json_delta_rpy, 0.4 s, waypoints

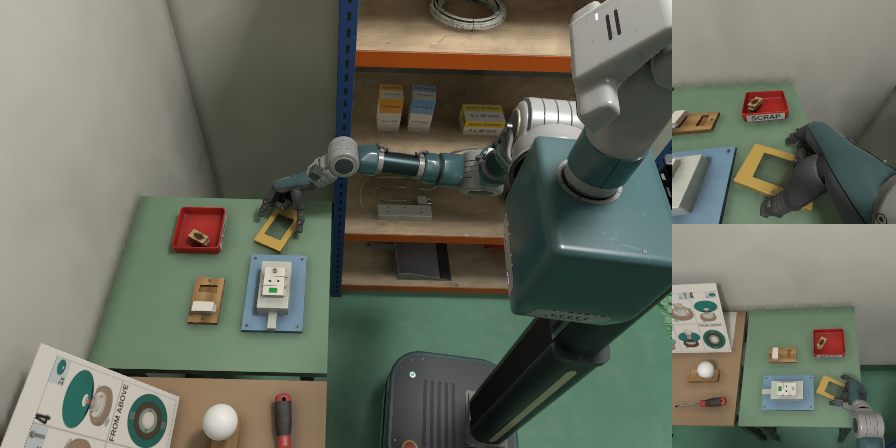R 535 -231 34, 18 54 -83, 95 -32 0, 62, tips 15 -6 124, 15 99 126, 6 43 74, -10 40 66, -21 39 59. Camera 332 455 992, 6 -58 -81, -99 -13 2

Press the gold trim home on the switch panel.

{"arm": {"position": {"x": 1.4, "y": 5.5, "z": -17.4}, "rotation": {"roll": -0.5, "pitch": 0.1, "yaw": 0.0}, "grip": 0.65, "thumb": {"thumb_x": -0.3, "thumb_y": -0.1, "thumb_z": 0.0}, "index": {"index_x": -0.2, "index_y": 0.5, "index_z": 0.0}, "middle": {"middle_x": 0.0, "middle_y": 0.0, "middle_z": 0.1}, "ring": {"ring_x": -0.1, "ring_y": 0.1, "ring_z": -0.9}, "little": {"little_x": 0.2, "little_y": 0.0, "little_z": 0.1}}}
